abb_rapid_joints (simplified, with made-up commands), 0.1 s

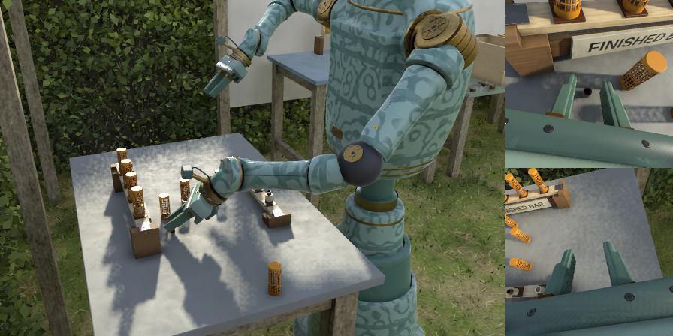R joints 34 95 -57 138 35 -44 -98, 410 -349 220, 75 13 -65, 16 -99 -1, 38. L joints 48 18 -70 68 26 -40 -125, 616 66 30, 71 -30 -64, -38 -92 1, 32. Torso joints 434. Base. Camera 740 1080 661, -28 -86 -44, -95 31 0
T_ROB_R: MoveAbsJ [33.8,94.8,-56.7,138.0,35.0,-44.2,-98.3], v10, fine, tool0;
T_ROB_R: g_MoveTo 38.2;
T_ROB_L: MoveAbsJ [48.1,18.4,-69.9,68.3,26.2,-40.2,-124.6], v10, fine, tool0;
T_ROB_L: g_MoveTo 32.1;
Set_torso [433.6];
Set_base [0.0,0.0,0.0];

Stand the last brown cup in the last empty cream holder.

T_ROB_L: MoveAbsJ [47.8,17.8,-70.1,66.8,25.3,-39.0,-124.7], v60, fine, tool0;
Set_base [-0.1,0.1,0.0];
